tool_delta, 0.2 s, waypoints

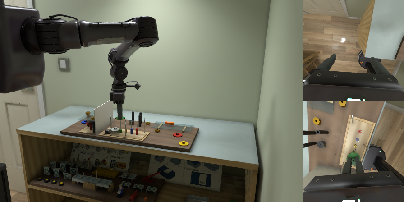R -152 382 1180, 0 100 0, 2 0 -100, 12. L -799 207 1456, 0 100 0, 95 0 -32, 110. Base. Camera 497, 0 25 97, 100 0 0

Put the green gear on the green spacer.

R500500503499500499488 L500500500500500500500 B500500500
